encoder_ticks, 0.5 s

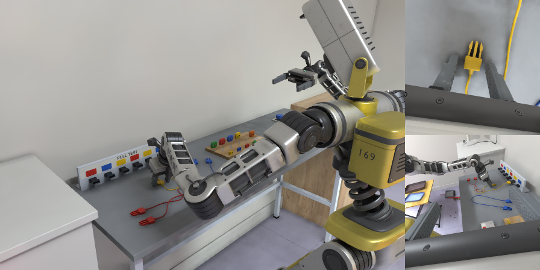R joints 51 40 -21 102 -54 78 -46, 415 -99 1118, -10 98 -18, 99 11 7, 110. L joints 10 61 -7 102 -126 75 20, 468 437 816, 44 4 -90, 8 -100 0, 46. Torso joints 347. Base. Camera -502 851 1405, 80 -48 -37, -52 -85 0
2629,2504,1810,3214,1429,2931,1524,110,2163,2745,1972,3213,620,2902,2270,46,347,0,0,2048

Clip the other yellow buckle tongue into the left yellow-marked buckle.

2629,2503,1810,3214,1429,2931,1524,110,2162,2746,1973,3213,621,2901,2270,12,347,0,0,2048
